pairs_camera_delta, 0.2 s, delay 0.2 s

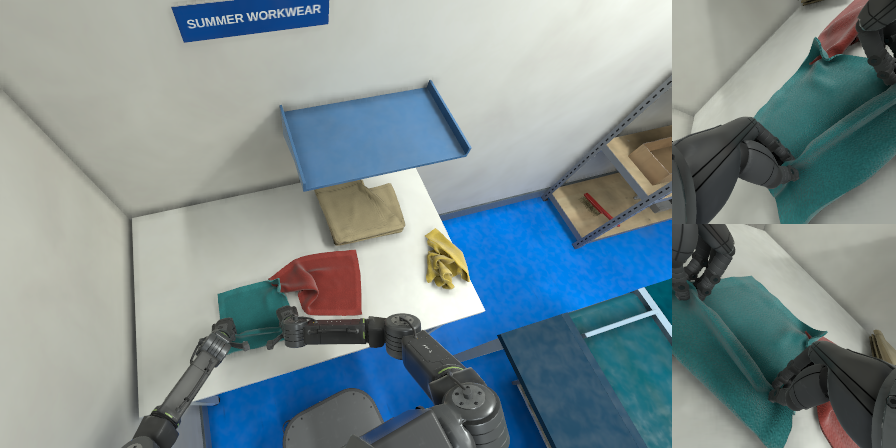R -171 333 1159, -6 58 81, -39 -76 52, 0, tips 15 30 106, 18 43 106, 3 42 105, -11 38 103, -24 40 92. L -333 359 1131, 1 58 82, 21 80 -57, 3, tips 13 -29 106, 17 -44 106, 3 -44 106, -10 -38 102, -23 -39 92. Base. Camera 1214, 6 -47 -88

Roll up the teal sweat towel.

R: position x=+5 y=+13 z=-10 rotation rx=+1.6 ry=-1.0 rz=+0.7 thumb thumb_x=+0 thumb_y=+18 thumb_z=-7 index index_x=-1 index_y=-10 index_z=-4 middle middle_x=+0 middle_y=-5 middle_z=-3 ring ring_x=+0 ring_y=+0 ring_z=+0 little little_x=+0 little_y=+1 little_z=+0 | L: position x=+6 y=+18 z=-12 rotation rx=+2.9 ry=-0.5 rz=+0.4 grip=-3 thumb thumb_x=+1 thumb_y=-18 thumb_z=-6 index index_x=-1 index_y=+10 index_z=-4 middle middle_x=+0 middle_y=+5 middle_z=-3 ring ring_x=+0 ring_y=+0 ring_z=+0 little little_x=+0 little_y=+0 little_z=+0 | base forward=+0 left=+0 turn_left=+0.0
